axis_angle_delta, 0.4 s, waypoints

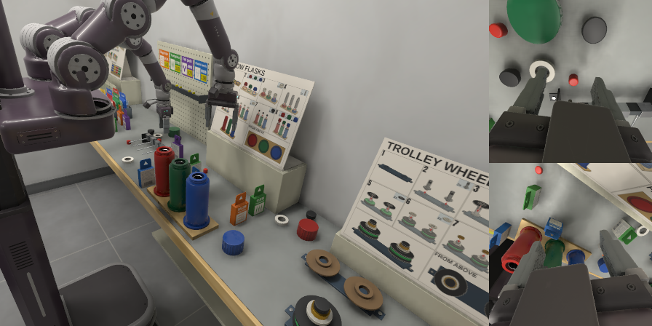R 479 -204 270, -1 0 -100, 66 -75 -1, 84. L 519 316 71, -1 0 -100, -20 -98 0, 68. Base. Camera -94 -916 598, 63 63 -46, 74 -67 10

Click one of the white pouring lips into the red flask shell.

right position: 0.0 0.4 0.1; rotation: -0.39 0.04 0.92 0.6
left position: 0.0 0.4 -0.1; rotation: -0.42 0.49 -0.77 0.6
base: 0.0 0.0 0.0
